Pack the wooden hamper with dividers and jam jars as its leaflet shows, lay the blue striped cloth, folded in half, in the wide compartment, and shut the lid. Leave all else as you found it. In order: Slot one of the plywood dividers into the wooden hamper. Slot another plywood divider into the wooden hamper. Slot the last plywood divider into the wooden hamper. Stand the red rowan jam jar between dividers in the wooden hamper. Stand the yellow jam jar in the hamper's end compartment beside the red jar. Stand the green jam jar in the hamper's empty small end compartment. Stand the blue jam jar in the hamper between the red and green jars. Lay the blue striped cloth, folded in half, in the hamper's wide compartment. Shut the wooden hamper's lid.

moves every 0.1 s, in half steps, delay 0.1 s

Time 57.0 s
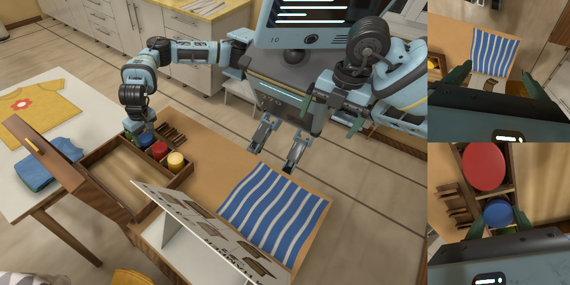C548 R437672406500600500436500423059e447621481 L573606358500600500579500438110e636588337

R500498500
hold
hold
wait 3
R500476500 L502518490500490500460
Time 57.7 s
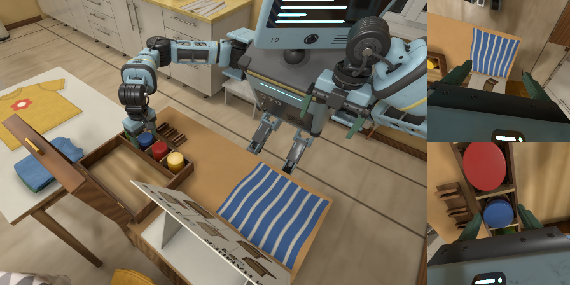C548 R437672406500600500437500422078e447621481 L573606358500600500579500438110e636588337

R505454498 L502540479502476501460
R533446484 L503562468504464500460e528526490
R561456470 L504574460504456500500
R583476460500500500500 L504582456504452500460
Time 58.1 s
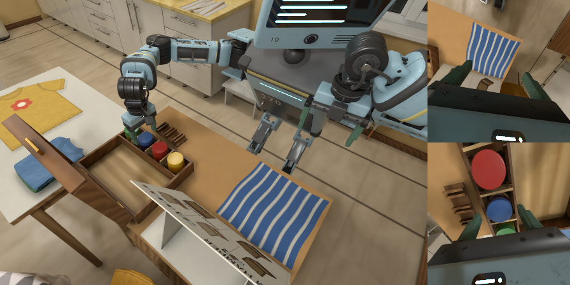C548 R440664405500600500437500422078e447618480 L573613355500600502587501451105e640592336

R593494455 L503586453506450501460
R599502453 L503586453506448501464
R599504451e515492441 L505586454504448500500
R599504451e519490436 L504586456504448500500
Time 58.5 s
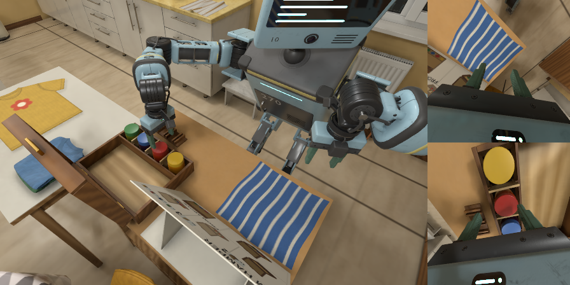C548 R459661396500600500437500422078e449616471 L574631345499600506599502486047e646602333

R599502453e521492437 L502586455504450500500
R599504453e525492437 L503586453504450500500
R597504453498500499462 L502584455504450502500
R599508453497500497500 L503582458504452502500
